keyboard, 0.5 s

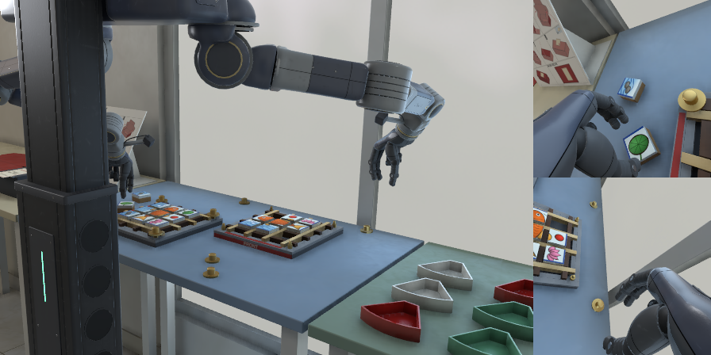R 313 317 1383, 0 100 0, -40 0 91, 50, tips 15 14 125, 24 78 125, 7 79 126, -10 40 66, -21 39 60. L -415 427 1599, 0 100 0, 8 0 -100, 48, tips 15 -15 124, 24 -78 125, 6 -78 125, -10 -40 66, -21 -39 60. Base. Camera 491, 1 23 97, 100 -2 0

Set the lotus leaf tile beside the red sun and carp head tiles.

L> a1 f11
